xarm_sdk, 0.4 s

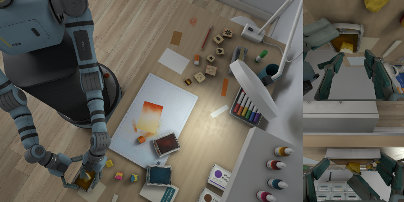R 607 9 21, 55 54 -64, -70 71 0, 110. L 631 43 67, 50 -50 -71, 71 71 0, 55. Camera 664 313 1087, -27 8 -96, 29 96 0
right.set_servo_cartesian([607.0, 9.4, 20.9, -179.9, 50.2, -135.1])
right.set_gripper_position(777)
left.set_servo_cartesian([631.3, 43.3, 66.8, 179.9, 44.9, 134.8])
left.set_gripper_position(387)

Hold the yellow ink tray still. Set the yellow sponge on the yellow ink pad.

right.set_servo_cartesian([607.2, 9.7, 19.6, -179.8, 50.0, -135.1])
right.set_gripper_position(710)
left.set_servo_cartesian([631.7, 43.5, 68.9, 179.9, 44.8, 134.9])
